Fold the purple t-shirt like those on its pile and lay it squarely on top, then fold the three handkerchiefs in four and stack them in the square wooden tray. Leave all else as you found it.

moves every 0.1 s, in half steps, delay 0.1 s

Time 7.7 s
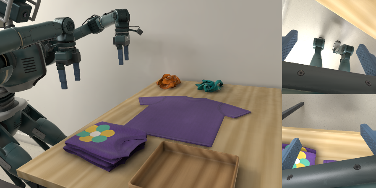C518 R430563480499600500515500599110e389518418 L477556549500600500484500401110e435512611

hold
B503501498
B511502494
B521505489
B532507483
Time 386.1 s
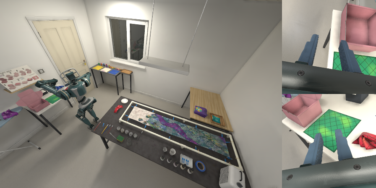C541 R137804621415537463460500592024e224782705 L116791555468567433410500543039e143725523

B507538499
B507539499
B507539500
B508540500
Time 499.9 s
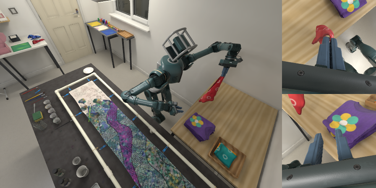C549 R596704382591541513514500401024e478691404 L675651431494591458401500513002e693633520

hold
hold
hold
hold
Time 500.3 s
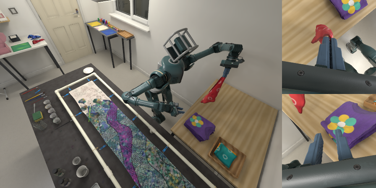C549 R597704381591541512514500401024e478691403 L676650430494591458401500513002e693633520

hold
hold
hold
hold
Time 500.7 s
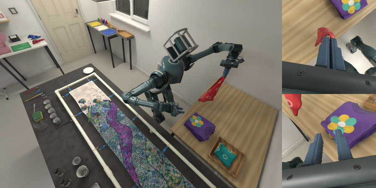C549 R597704381591541512513500401024e478691403 L676650430494591458401500513002e694633520

hold
hold
hold
hold
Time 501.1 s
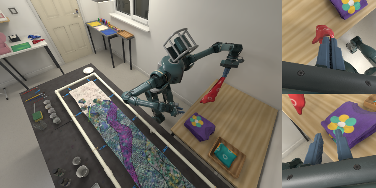C549 R597704381591541512513500401024e478691403 L676650430494591458401500513002e694633520

hold
hold
hold
hold
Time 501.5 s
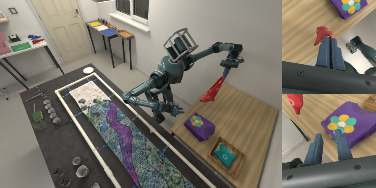C549 R597704381591541512513500401024e478691403 L676650430494591458401500513002e694633520

hold
hold
hold
hold
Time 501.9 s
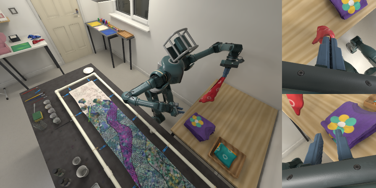C549 R597704381591541512513500401024e478691403 L676650430494591458401500513002e694633520

hold
hold
hold
hold
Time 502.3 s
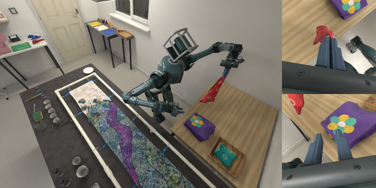C549 R597704381591541512513500401024e478691403 L676650430494591458401500513002e694633520

hold
hold
hold
hold
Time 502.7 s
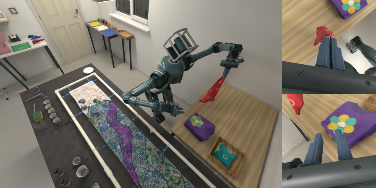C549 R597704381591541512513500401024e478691403 L676650430494591458401500513002e694633520

hold
hold
hold
hold
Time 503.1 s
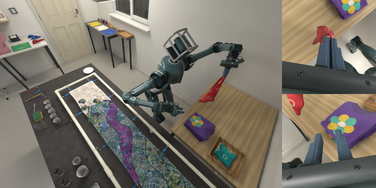C549 R597704381591541512513500401024e478691403 L676650430494591458401500513002e694633520

hold
hold
hold
hold
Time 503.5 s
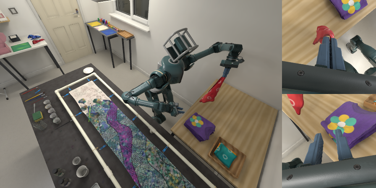C549 R597704381591541512513500401024e478691403 L676650430494591458401500513002e694633520

hold
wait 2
B503499500
B512497501
B525493502
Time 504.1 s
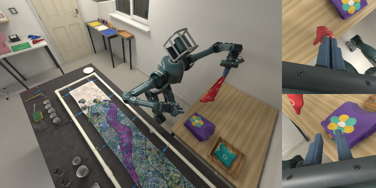C549 R597704381591540512513500401024e479691402 L676650430494591458401500513002e694633518

B538489504
B548485505
B555483505
B559483505
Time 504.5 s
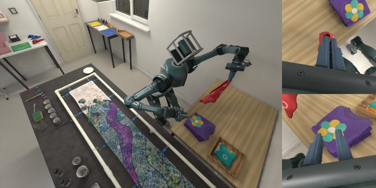C549 R606704365590541513515500401024e489691382 L685650415495591458401500512002e703633502

B560483505
B555484505
B548486504
B539488504
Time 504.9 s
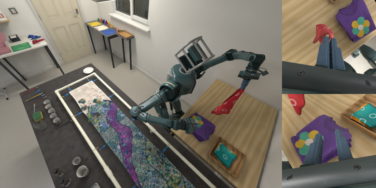C549 R620704342590541515516500401024e502691359 L698651393495591458401500510002e714633481

B526492503
B513496501
hold
hold
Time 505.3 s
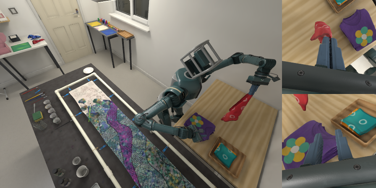C549 R625704333590541516517500401024e506691351 L703651384496591458400500510002e717633475

hold
hold
hold
hold
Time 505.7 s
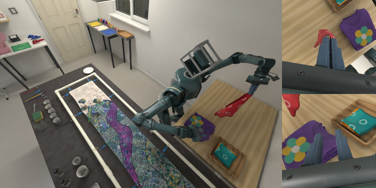C549 R625704334590541515517500401024e506691352 L702650385496591458400500510002e717633475

hold
hold
hold
hold
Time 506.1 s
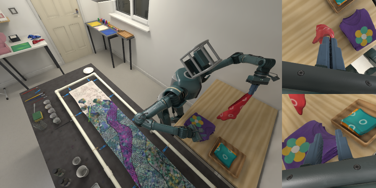C549 R625704334590541515517500401024e506691352 L702650385496591458400500510002e717633475

hold
hold
hold
hold
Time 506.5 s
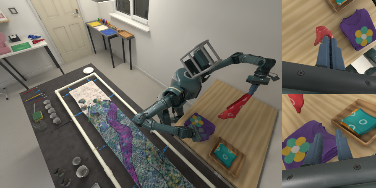C549 R625704334590541515517500401024e506691352 L702650385496591458400500510002e717633475

hold
hold
hold
hold
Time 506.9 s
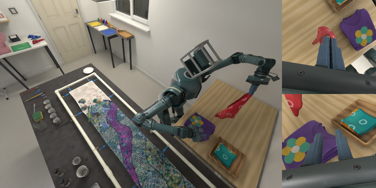C549 R625704334590541515517500401024e506691352 L702650385496591458400500510002e717633475

hold
hold
hold
hold
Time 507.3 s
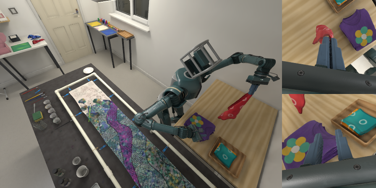C549 R625704334590541515517500401024e506691352 L702650385496591458400500510002e717633475

hold
hold
hold
hold
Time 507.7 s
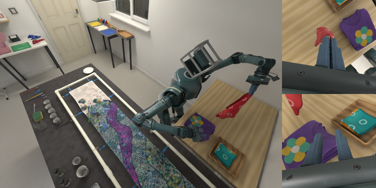C549 R625704334590541515517500401024e506691352 L702650385496591458400500510002e717633475

hold
hold
hold
hold
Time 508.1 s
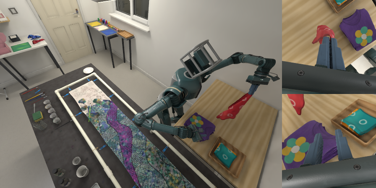C549 R625704334590541515517500401024e506691352 L702650385496591458400500510002e717633475

hold
hold
hold
hold
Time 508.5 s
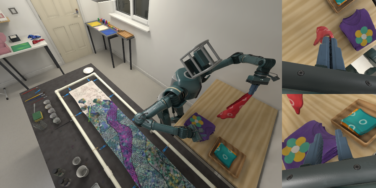C549 R625704334590541515517500401024e506691352 L702650385496591458400500510002e717633475

hold
hold
hold
hold
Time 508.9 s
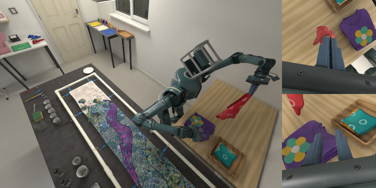C549 R625704334590541515517500401024e506691352 L702650385496591458400500510002e717633475

hold
hold
hold
hold
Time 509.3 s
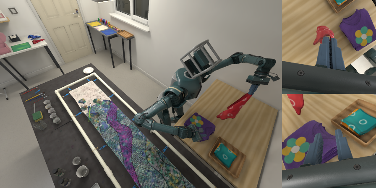C549 R625704334590541515517500401024e506691352 L702650385496591458400500510002e717633475

hold
hold
hold
hold
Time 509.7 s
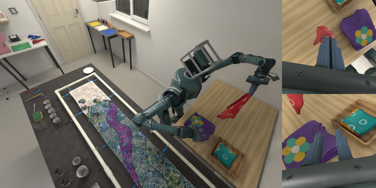C549 R625704334590541515517500401024e506691352 L702650385496591458400500510002e717633475

hold
hold
hold
hold
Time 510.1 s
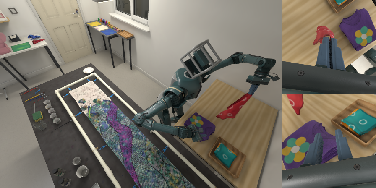C549 R625704334590541515517500401024e506691352 L702650385496591458400500510002e717633475

hold
R523500519501498497500e505474481 L519500516500488500500
R545500538501496497500e516456459 L539500534500474500500
R556502549501494497500e529452448 L549500543500468500500
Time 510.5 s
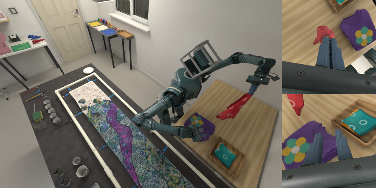C549 R628704336590539516518501402024e507686347 L705650387498591458400500504002e717634479

R553500548500494496500e535456448 L546500540500468500500
R552502544502494495500 L542500535500470500500
R552502544502494495500 L542500535500470500500
R552502546500494496500 L542500535500470500500
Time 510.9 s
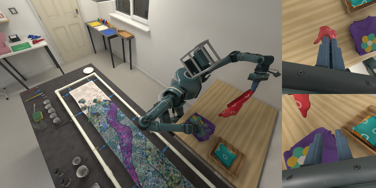C549 R640705346591537521522501402024e516677336 L715650396508591458402500481002e718636486

R552502546500494496500 L539500534500470500500
R546502542501494497500e561480453 L532500528502472499500e498502511
R543502539501496497500e557498460 L528500523502474499500e493496516
R543502539501496497500e557516465 L526500522500474500500e494494511
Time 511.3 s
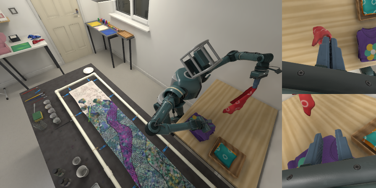C549 R650705356590535525526501404024e530673325 L722650402517591461408500460002e717636490

R546500542502494495500 L527498526500472500500
R551500542502496495500 L529500525500470500500
R554500543502496495500 L528500523500470500500
R554500543502496495500 L525500520500470500500
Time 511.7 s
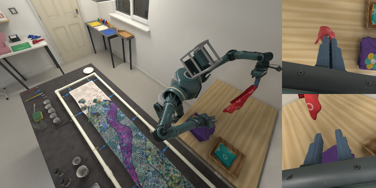C549 R661705365591531529530501405024e544681318 L728650407524591466419500442002e716637493

R554502543500494496500 L523500519500470500500
R552502544501494497500e575552490 L519500516500470500500
R552502544501494497500e577562500 L517500515500470500500
R552502544500496496500e576554502 L513500512500470500500
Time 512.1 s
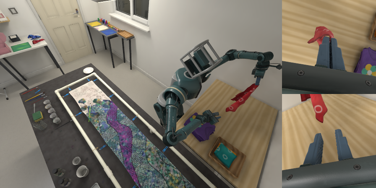C549 R672705375590528533534501406024e561692316 L733650411531591472434500425002e716636493

R552502546502496495500e576552509 L511500511500468500500
R552500546502494495500e572550515 L509500507500468500500
R552500546500494496500 L506500504500470500500
R554502543500494496500 L503500503500476500500
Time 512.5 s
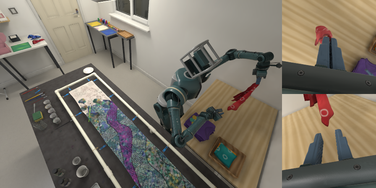C549 R683706385590525537538501407024e577702319 L735650413537591480453499412002e715634492

R552504546500494496500e567544529
R552502546502494495500 L500498500500496500500
R552500546502494495500
R552500544
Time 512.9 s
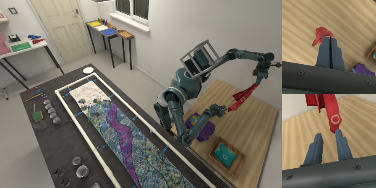C549 R695706395589521541542501409024e591710325 L736650414538591483460500408002e715633491

R552502544501496497500
R552502546500494496500e558522538
R552502544500494496500e552522540
R542500537503496497500e543512533
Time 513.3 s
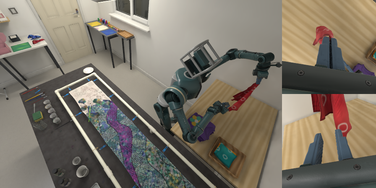C549 R706707405587519545546500411024e604714333 L736650414538591483460500408002e715633491

R523500519501498497500e521504515
Re506502504
hold
hold
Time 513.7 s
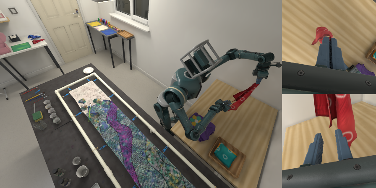C549 R710707408587517546547500412024e607714335 L736650414538591483460500408002e715633491

L500500500
hold
hold
hold
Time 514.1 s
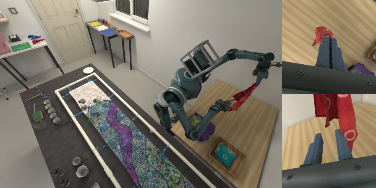C549 R710707408587517546547500412024e607714335 L736650414538591483460500408002e715633491

hold
hold
hold
hold
